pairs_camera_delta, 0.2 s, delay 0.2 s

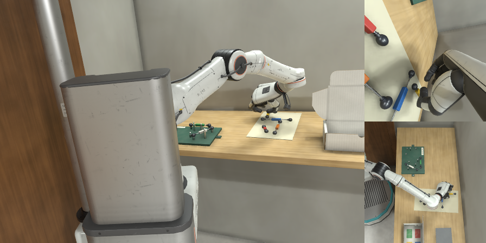R 416 -49 1497, 29 50 82, -92 -10 39, 8, tips 24 46 155, 25 88 157, 9 62 105, -14 57 94, -30 55 85. Camera 496, -11 -94 -31

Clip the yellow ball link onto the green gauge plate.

position x=+21 y=-1 z=+13 rotation rx=+1.4 ry=-1.3 rz=-3.9 grip=-1 thumb thumb_x=+0 thumb_y=+1 thumb_z=+0 index index_x=+0 index_y=-1 index_z=+0 middle middle_x=+0 middle_y=+0 middle_z=+0 ring ring_x=+0 ring_y=+0 ring_z=+0 little little_x=-1 little_y=+0 little_z=+0
